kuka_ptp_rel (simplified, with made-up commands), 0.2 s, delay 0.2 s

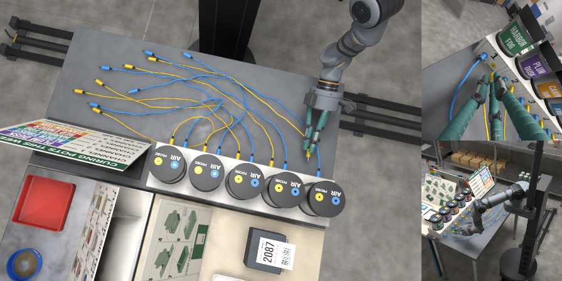R joints -91 47 96 88 62 -74 113, 527 372 78, 87 2 -50, 50 3 87, 14. Torso joints 950. Base. Camera 773 46 1058, -20 -1 -98, -19 98 3

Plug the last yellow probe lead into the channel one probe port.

PTP_REL {A1 1.86, A2 -1.80, A3 2.39, A4 -4.32, A5 0.54, A6 1.69, A7 -2.21}
GRIP(0.0)
